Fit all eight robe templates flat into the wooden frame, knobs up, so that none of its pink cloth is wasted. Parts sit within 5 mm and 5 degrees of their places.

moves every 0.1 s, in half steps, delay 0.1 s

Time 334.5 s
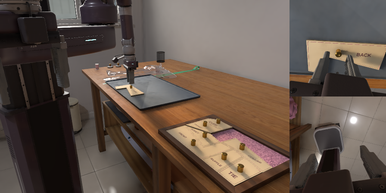C519 R452529338501600499437500422094e428408354 L477585543500600500533500406035e473461522

hold
hold
hold
hold
hold
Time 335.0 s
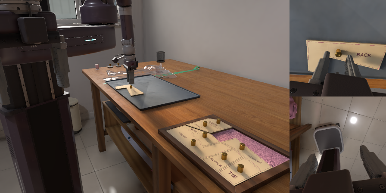C519 R452529338501600499437500422094e428408354 L477585543500600500533500406035e473461522

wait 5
L501510499
L503522497
L500528497
L500528497
L499520499
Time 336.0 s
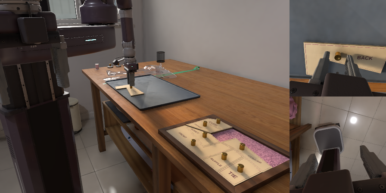C519 R452529338501600499437500422094e428408354 L477590543500600500533500406035e474466523

L500512497
hold
hold
hold
